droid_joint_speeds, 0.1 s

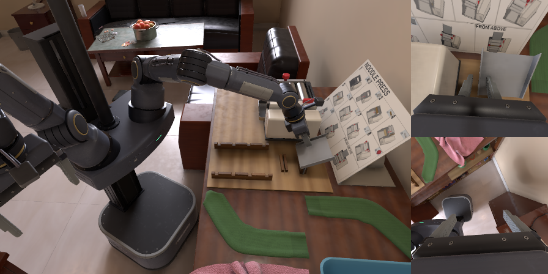R joints 49 1 36 80 -20 94 -16, 364 -406 394, 0 0 -100, 0 -100 0, 110. L joints -24 75 -71 66 56 39 -10, 701 302 89, 44 21 -88, 43 -90 0, 30. Torso joints 508. Base. Camera 766 -461 786, -41 59 -69, 85 52 -6

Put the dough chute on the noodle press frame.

[0.00, 0.00, 0.00, 0.00, 0.00, 0.00, 0.00, 0.00, 0.00, 0.00, 0.00, 0.00, 0.00, 0.00, 0.00, 0.97, 0.000, 0.000, 0.000, 0.00]
